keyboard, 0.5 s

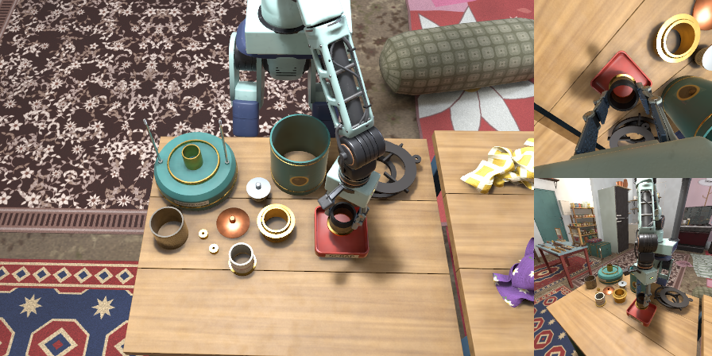R 152 1024 516, -1 100 1, -85 -1 52, 57. Base. Camera 1134, -2 86 52, 100 3 0

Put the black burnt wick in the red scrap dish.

> d2 f17 s2 x4
